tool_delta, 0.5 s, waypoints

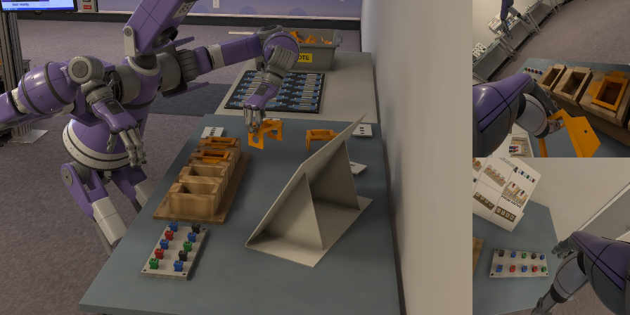R -272 596 1424, 0 100 0, 76 0 -65, 96, tips 15 -12 123, 21 106 124, 4 106 125, -13 107 122. L 55 664 1785, 0 100 1, 66 -1 75, 6, tips 15 -34 124, 24 -55 126, 6 -56 125, -10 -43 56. Base. Camera 843, 0 39 92, 100 0 0

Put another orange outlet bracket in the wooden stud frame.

R500500500t500500500i500500500m500500500r500500500 L492440501501500434494t501484494i498509497m499507497r500500500 B500500500
